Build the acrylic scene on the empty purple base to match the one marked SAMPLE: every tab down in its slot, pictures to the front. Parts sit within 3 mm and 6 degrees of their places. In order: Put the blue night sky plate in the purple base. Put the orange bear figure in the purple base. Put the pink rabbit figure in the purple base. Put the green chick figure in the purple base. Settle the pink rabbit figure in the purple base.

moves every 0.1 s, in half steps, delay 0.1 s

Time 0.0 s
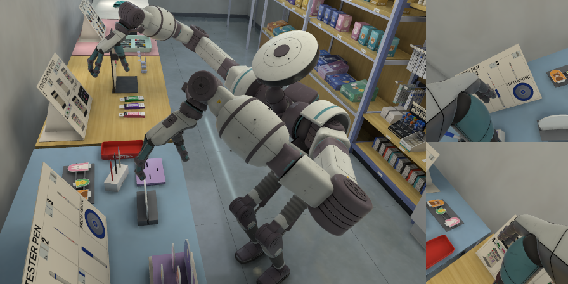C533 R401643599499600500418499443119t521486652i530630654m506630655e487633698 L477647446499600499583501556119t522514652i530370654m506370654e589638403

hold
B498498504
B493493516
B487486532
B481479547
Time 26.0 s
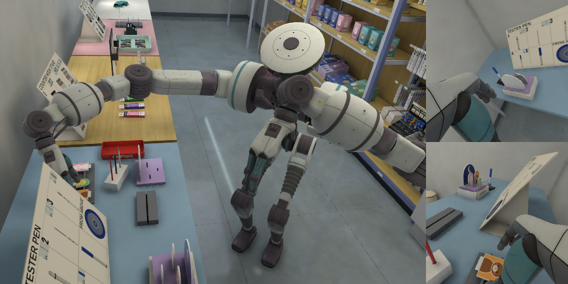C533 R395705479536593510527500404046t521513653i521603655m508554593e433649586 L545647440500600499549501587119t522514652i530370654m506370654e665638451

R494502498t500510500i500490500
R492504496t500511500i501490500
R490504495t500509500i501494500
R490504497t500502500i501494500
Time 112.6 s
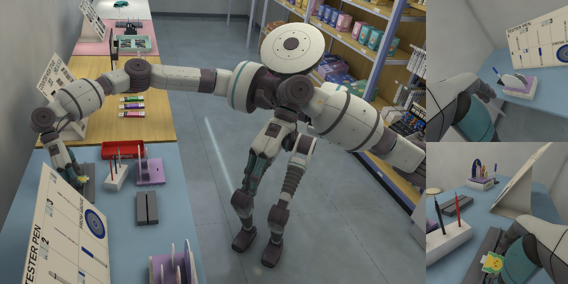C533 R390713500536593511528500404024t522526653i523587654m509554590e429649603 L545647440500600499549501587119t522514652i530370654m506370654e665638451

Rm500500496
Ri501491499m500500496
Rm500500496
hold
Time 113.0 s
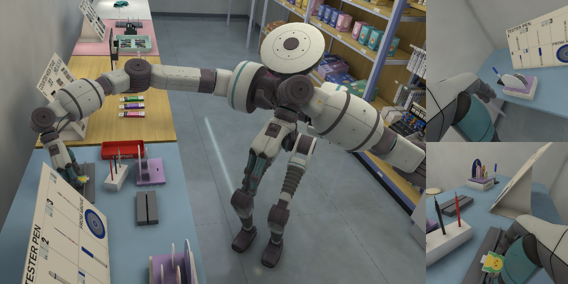C533 R390713500536593511528500404023t522527653i523587654m509554585e429649603 L545647440500600499549501587119t522514652i530370654m506370654e665638451

R500498500498500500500m500500496
R500492500498500502500
R500486500497500510500
R502484500493500522500m500502498
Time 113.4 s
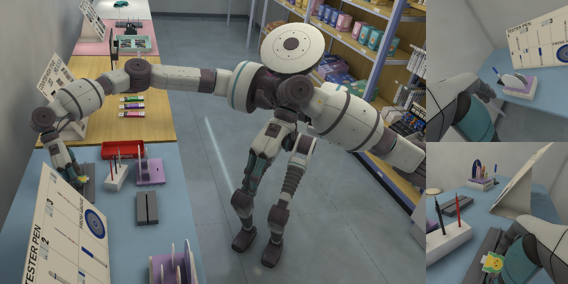C533 R390713500536593510528500404023t522528653i523587655m509554581e429649604 L545647440500600499549501587119t522514652i530370654m506370654e665638451

R502484502490500533500
R502484502488500537500
R502486502488500537500
R504490502488500537500
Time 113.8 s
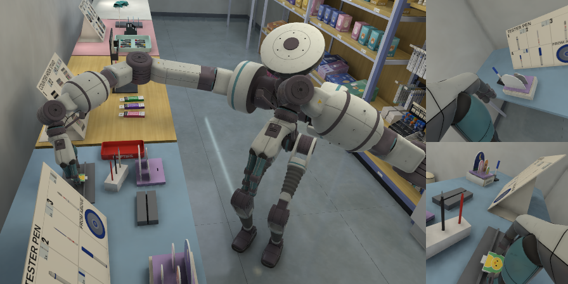C533 R389710500515599504528500404024t522528653i523587655m509556579e429644615 L545647440500600499549501587119t522514652i530370654m506370654e665638451

R504492500488500537500
R502492500488500537500
R500494500490500535500
R496502500490500533500
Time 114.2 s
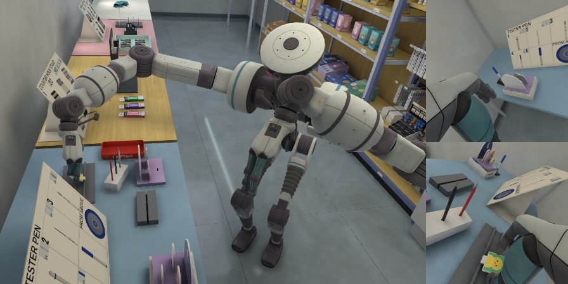C533 R388708499488599496528500404024t522528653i523587655m509556579e429641627 L545647440500600499549501587119t522514652i530370654m506370654e665638451

R496510500491500524500
R500516500495500512500
R502514500500500500500
R504506502505500488500
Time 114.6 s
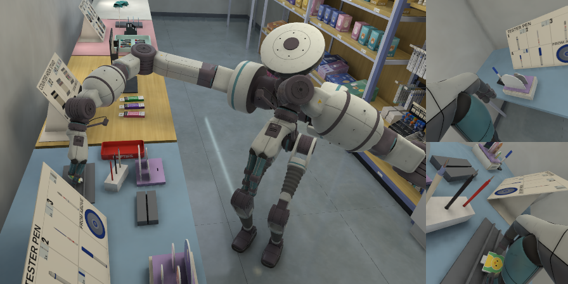C533 R387709499471595491528499404024t522528653i523587655m509556579e430641633 L545647440500600499549501587119t522514652i530370654m506370654e665638451

R506498502507500476500
R504494500508500470500
R500494500510500467500t501508499i501492498
R502494500510500465500t502507499i501493498
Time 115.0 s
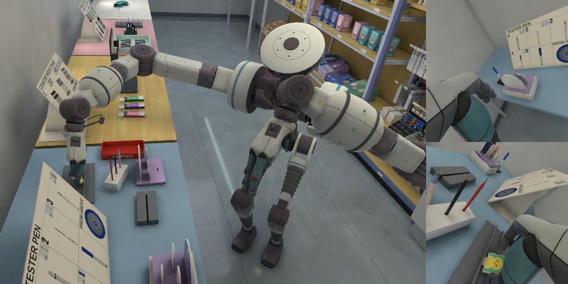C533 R389709499485599495528499404024t521528653i522587655m509556579e429641629 L545647440500600499549501587119t522514652i530370654m506370654e665638451

R502494500510500465500t502508499i501492498
R502494500510500465500t501510499i501491499
R500492500511500471500
R498488498507500480500i501490498
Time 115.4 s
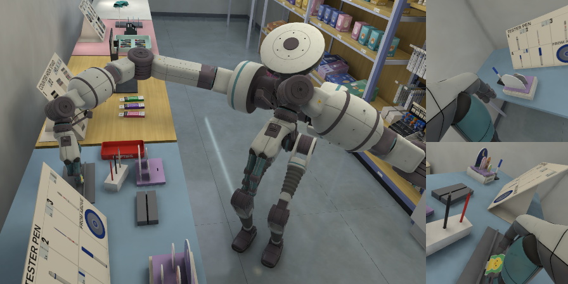C533 R390708500510599502528499404024t522528653i522587654m509556579e429642619 L545647440500600499549501587119t522514652i530370654m506370654e665638451

R498484498503500490500
R496484500502500496500t500506499i501495499
R494486500t499503499i500498500
Rt499495501i499507502m500498514
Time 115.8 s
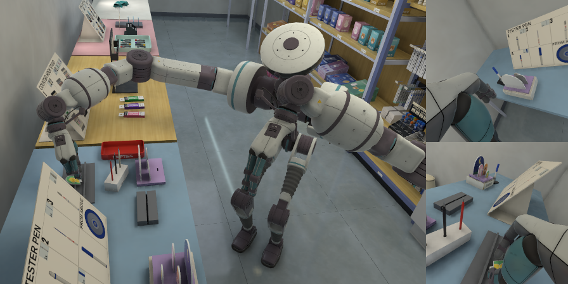C533 R390706500520598505528499404011t523536652i524578653m509556579e429642614 L545647440500600499549501587119t522514652i530370654m506370654e665638451

Ri499506502
hold
hold
hold
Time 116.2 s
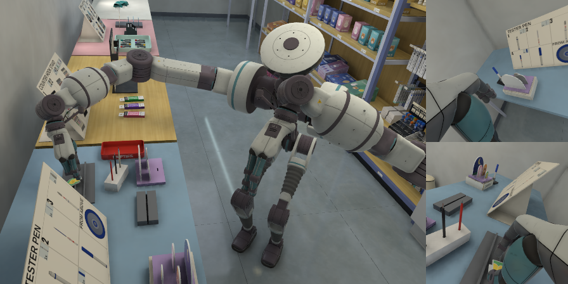C533 R390704500520598505528500404016t522533653i523584655m509554591e429642613 L545647440500600499549501587119t522514652i530370654m506370654e665638451

hold
Ri500501500
Rt499493502i499509502
Rt499481503i498525502
Rt500467501i499529501
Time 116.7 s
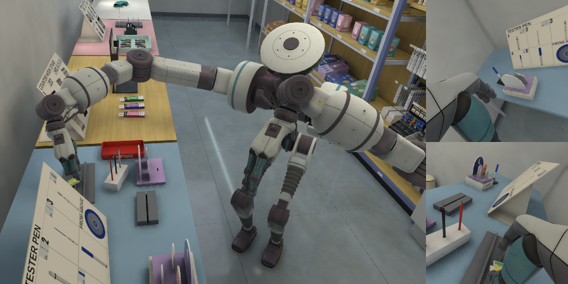C533 R390704500520598505528500404020t521530654i522587656m509554592e429642613 L545647440500600499549501587119t522514652i530370654m506370654e665638451

Rt501467498i500527498
Rt501477497i500521496
Rt500486497
Ri500507498
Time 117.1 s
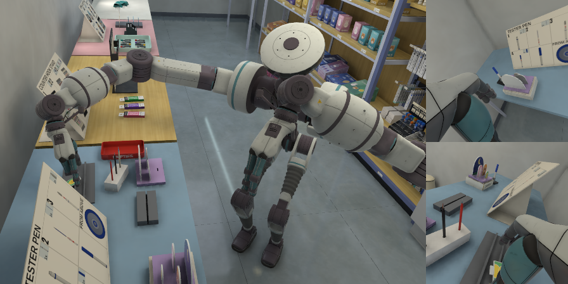C533 R390704500520598505528500404071t521496654i521620656m509554593e429642613 L545647440500600499549501587119t522514652i530370654m506370654e665638451

hold
hold
R496500498500496498500t500504501i500490502
R492500496498490496500t500508501i500489502
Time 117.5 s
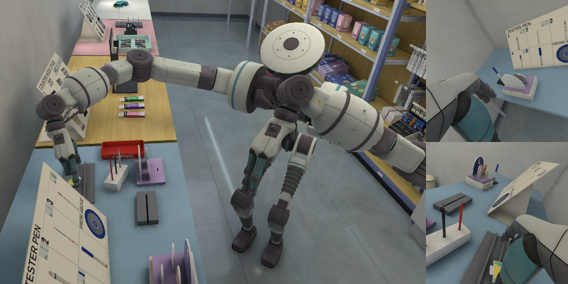C533 R390704500520598505528500404085t521487652i521630653m509554593e429642613 L545647440500600499549501587119t522514652i530370654m506370654e665638451

R483502491498484494500t500511501i500490501
R477504487498478492500t500511500i500493500
R473504485498474492500t500510500i500492500
R475504485496474492500t500510500i500491500
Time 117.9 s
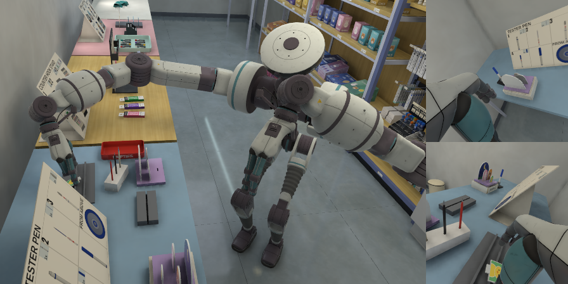C533 R387704499523597506536497407069t522497653i521617655m509554593e429644604 L545647440500600499549501587119t522514652i530370654m506370654e665638451

R483504489498480494500t500510500i500490498e514534417
R490504495500486496500t500510496i500489492e515530443
Rt501511489i502490487
Rt502510484i503491483
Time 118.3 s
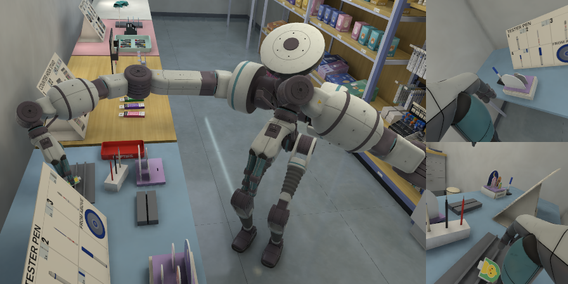C533 R383705496527596507551492415046t522511652i521602652m509554593e432651587 L545647440500600499549501587119t522514652i530370654m506370654e665638451

Rt502507487i502497492
Rt501505490i501498494
Ri500499498
hold
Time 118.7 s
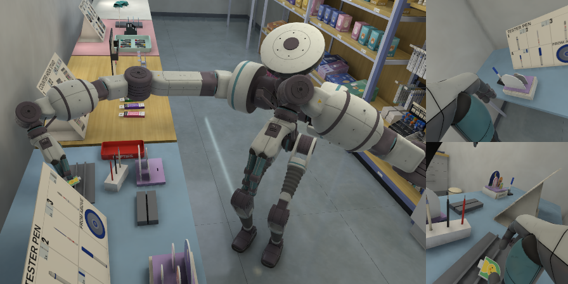C533 R383705496527596508552492415031t524523636i524593637m509554593e432651586 L545647440500600499549501587119t522514652i530370654m506370654e665638451

Rt501500500
Rt500499500
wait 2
R500502500
R502506502
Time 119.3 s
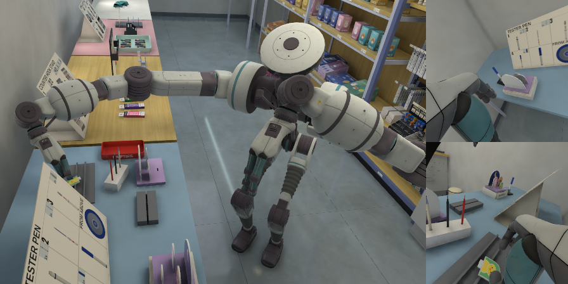C533 R383705496527596508552492415029t524524633i524592635m509554593e432651586 L545647440500600499549501587119t522514652i530370654m506370654e665638451

R504510502
R504510504
R504510504
R504510504500498500500
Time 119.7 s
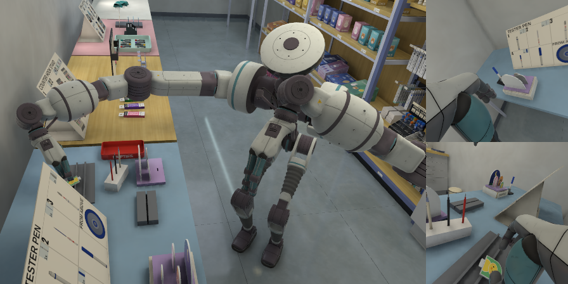C533 R383707497527596508552493415029t524524633i524592635m509554593e432651588 L545647440500600499549501587119t522514652i530370654m506370654e665638451

R504510502
R506510502
R504510504
R504510504
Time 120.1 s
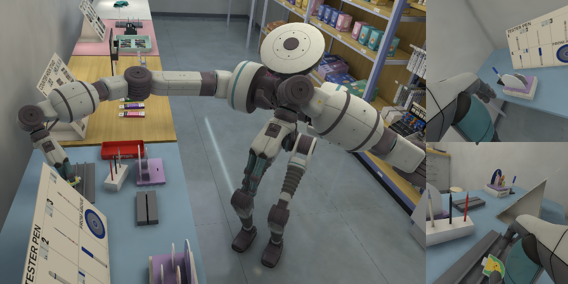C533 R384709497527596508553493415029t524524633i524592635m509554593e431652589 L545647440500600499549501587119t522514652i530370654m506370654e665638451

R504510504
R504512504502498498500
R502512502
R502512498500500500500
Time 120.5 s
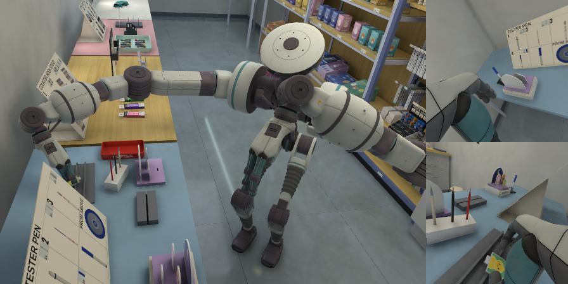C533 R385711498527596509553493416029t524524633i524592635m509554593e431653591 L545647440500600499549501587119t522514652i530370654m506370654e665638451

R500510500
R500510502
R500510500
R500512498
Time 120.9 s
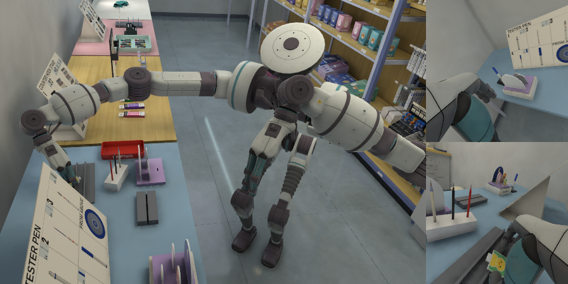C533 R385713498527596509553493415029t524524633i524592635m509554593e431654591 L545647440500600499549501587119t522514652i530370654m506370654e665638451

R500512500
R500512500
R500510500
R500510500
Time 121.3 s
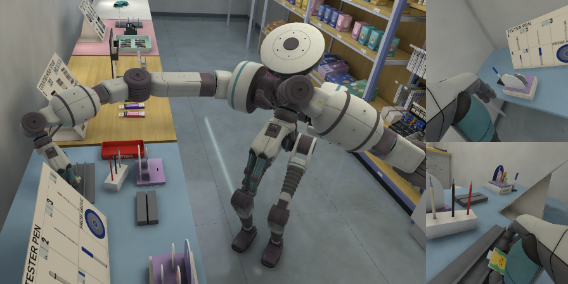C533 R385716498527596509553493416029t524524633i524592635m509554593e431655590 L545647440500600499549501587119t522514652i530370654m506370654e665638451

R500500500
hold
hold
hold
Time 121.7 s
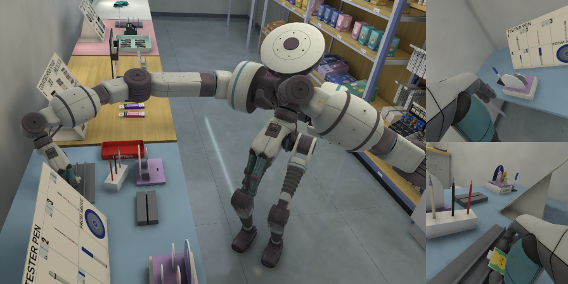C533 R385716498527596509553493416029t524524633i524592635m509554593e431655590 L545647440500600499549501587119t522514652i530370654m506370654e665638451

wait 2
Rt500502500i500498500
Rt500506500i501494500
Rt500509500i501491500
Rt500511500i501490500
Rt500502500i499500500
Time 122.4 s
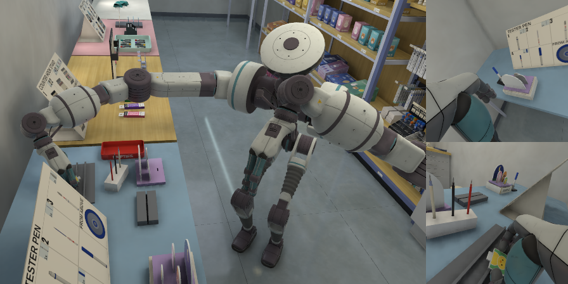C533 R385716498527596509553493416022t524529634i525587635m509554593e431655590 L545647440500600499549501587119t522514652i530370654m506370654e665638451

Rt501500499i501498499m500500499
R500504500t501501498i501496498m500499496
hold
R500502502t500503499i500495499m500500496
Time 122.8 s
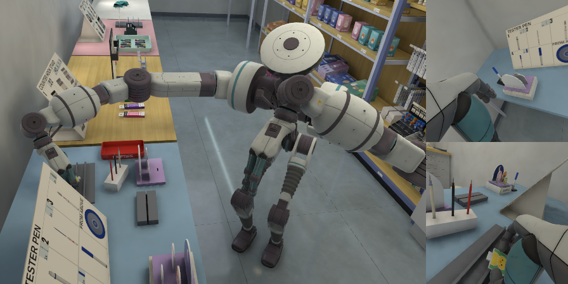C533 R385716498527596509553493416021t524529633i525587635m509553590e431655590 L545647440500600499549501587119t522514652i530370654m506370654e665638451

Rt500504499m500500496
R500504500m500500496
Rm500500496
hold
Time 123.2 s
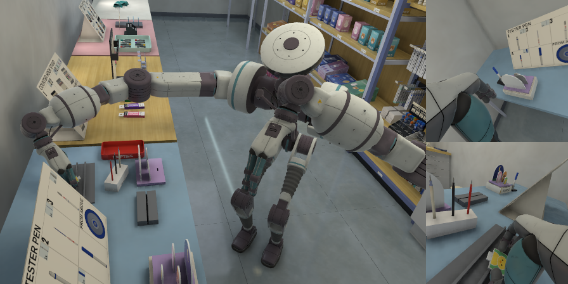C533 R385716498527596509553493416021t524529633i525587635m509553585e431655590 L545647440500600499549501587119t522514652i530370654m506370654e665638451

Rm500500496
hold
hold
Rm500501498
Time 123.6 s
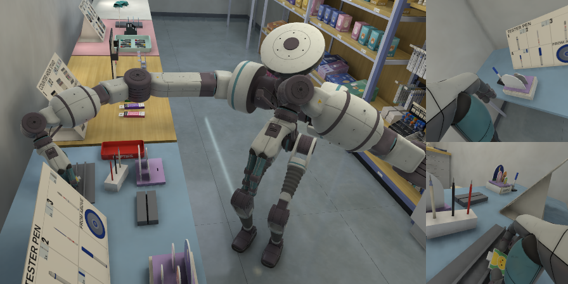C533 R385716498527596509553493416021t524529633i525587635m509554581e431655590 L545647440500600499549501587119t522514652i530370654m506370654e665638451

hold
hold
Rm500502499
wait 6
R500500500
R500498500
R500492500
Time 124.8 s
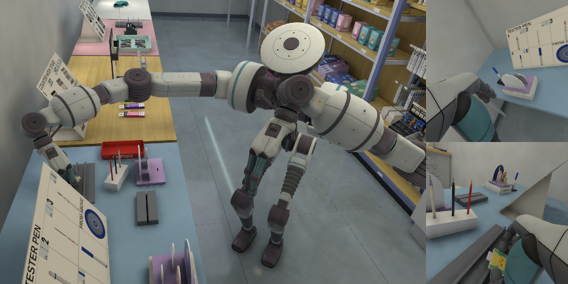C533 R385716498527596509553493416023t524529633i525587635m509556578e431655590 L545647440500600499549501587119t522514652i530370654m506370654e665638451

R500484500
R502478500
R502476502500502502500
R504478502498506508500
